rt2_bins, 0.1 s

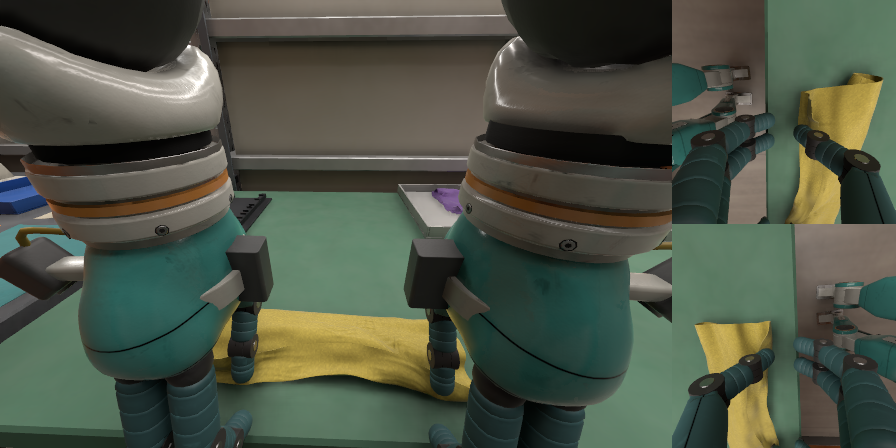R 296 -82 25, 6 0 -100, -100 5 -6, 18, tips 0 -18 145, 12 17 146, -12 17 146. L 306 76 23, 6 1 -100, 100 -5 6, 18, tips 0 18 145, 12 -17 146, -12 -17 146. Base. Head 0 26. Camera 200 0 212, 90 0 -44, 0 -100 0

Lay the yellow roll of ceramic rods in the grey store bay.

0 126 128 131 127 130 128 217 128 128 128 128 128 128 128 128 128 126 128 132 128 129 128 218 128 128 128 128 128 128 128 128 128 128 128 128 128 128
